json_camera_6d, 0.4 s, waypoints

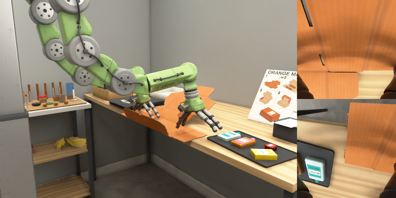R 217 136 1071, 21 96 16, -65 1 76, 126, tips 19 -101 127, 18 102 129, -18 99 131, -18 -102 129. L -14 99 1437, 18 93 31, -55 -16 82, 126, tips 18 101 127, 18 -103 128, -18 -102 129, -18 101 130. Base. Camera 1211, -1 -98 -21
{"right": {"position": [0.217, 0.136, 1.071], "rotation": [-0.735, 0.263, -0.625, -0.646, 0.009, 0.763], "gripper": 0.126, "thumb": [0.019, -0.101, 0.127], "index": [0.018, 0.102, 0.129], "middle": [-0.018, 0.099, 0.131], "ring": [-0.018, -0.102, 0.129]}, "left": {"position": [-0.014, 0.099, 1.437], "rotation": [-0.814, 0.321, -0.484, -0.551, -0.164, 0.818], "gripper": 0.126, "thumb": [0.018, 0.101, 0.127], "index": [0.018, -0.103, 0.128], "middle": [-0.018, -0.102, 0.129], "ring": [-0.018, 0.101, 0.130]}, "base": [0.000, 0.000, 0.000]}

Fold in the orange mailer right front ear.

{"right": {"position": [0.179, 0.151, 1.006], "rotation": [-0.593, 0.291, -0.751, -0.776, 0.043, 0.629], "gripper": 0.126, "thumb": [0.019, -0.102, 0.126], "index": [0.018, 0.102, 0.129], "middle": [-0.018, 0.102, 0.128], "ring": [-0.018, -0.102, 0.129]}, "left": {"position": [-0.017, 0.112, 1.438], "rotation": [-0.822, 0.318, -0.473, -0.539, -0.164, 0.826], "gripper": 0.126, "thumb": [0.018, 0.094, 0.132], "index": [0.018, -0.091, 0.136], "middle": [-0.018, -0.103, 0.129], "ring": [-0.018, 0.103, 0.129]}, "base": [0.000, 0.000, 0.000]}
